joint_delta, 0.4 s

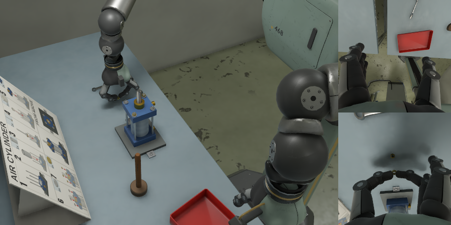R joints 99 49 -124 95 -64 5 -46, 520 -337 33, -3 0 -100, -100 -1 3, 4, tips 0 -12 129, 23 80 144, 0 10 131, -23 78 145. L joints -33 139 32 90 -77 39 -148, 537 400 340, 0 0 -100, 0 -100 0, 126, tips 0 76 145, 23 -74 147, 0 -74 147, -23 -74 147. Torso joints 815. Base. Camera 866 606 996, -35 -60 -72, -88 47 4

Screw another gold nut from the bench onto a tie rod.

R571510486537466527429496t500506497i500498500m500492496r500499501 L501500500501500500500500 B500500500
